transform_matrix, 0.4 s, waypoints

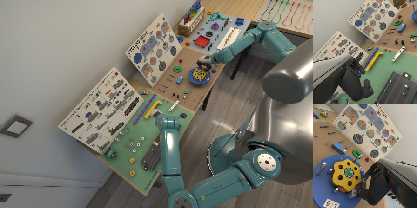R 515 -242 57, 4 -7 -100, 98 -20 5, 3, tips 18 34 106, 19 58 108, 7 45 64. L 537 241 125, 0 0 -100, -96 29 0, 10, tips 17 -29 106, 18 -65 107, 6 -43 74. Base. Camera 286 461 916, 36 -33 -87, -82 -55 -13
right matrix: 0.202 0.979 0.036 0.515 0.978 -0.199 -0.069 -0.242 -0.060 0.049 -0.997 0.057; gripper: 0.003; thumb: 0.018 0.034 0.106; index: 0.019 0.058 0.108; middle: 0.007 0.045 0.064
left matrix: -0.294 -0.956 0.002 0.537 -0.956 0.294 0.004 0.241 -0.004 -0.001 -1.000 0.125; gripper: 0.010; thumb: 0.017 -0.029 0.106; index: 0.018 -0.065 0.107; middle: 0.006 -0.043 0.074
base: 0.000 0.000 0.000

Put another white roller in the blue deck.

right matrix: 0.202 0.979 0.037 0.514 0.978 -0.199 -0.067 -0.242 -0.058 0.050 -0.997 0.053; gripper: 0.001; thumb: 0.018 0.036 0.104; index: 0.019 0.054 0.106
left matrix: -0.298 -0.955 0.001 0.537 -0.955 0.297 -0.003 0.240 0.003 -0.002 -1.000 0.125; thumb: 0.017 -0.029 0.107; index: 0.017 -0.065 0.107; middle: 0.006 -0.043 0.073
base: 0.000 -0.001 0.000
